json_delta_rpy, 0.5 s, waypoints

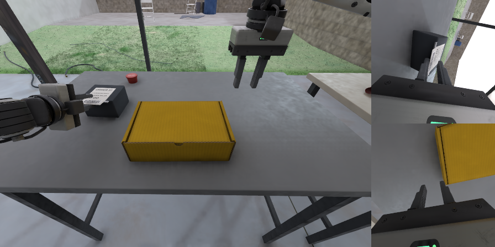R 477 -156 168, 0 0 -100, 0 100 0, 34. L 513 305 87, 90 -6 -42, 42 -3 91, 21. Base. Head 0 42. Camera 124 0 344, 74 0 -67, 0 -100 0

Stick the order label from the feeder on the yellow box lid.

{"right": {"position": {"x": 0.0, "y": 0.0, "z": -0.2}}, "left": {"position": {"x": -1.9, "y": 0.8, "z": 11.0}, "rotation": {"roll": 0.1, "pitch": 0.0, "yaw": 0.0}, "grip": 0.01}, "base": {"forward": 0.2, "left": -0.1, "turn_left": 0.0}}
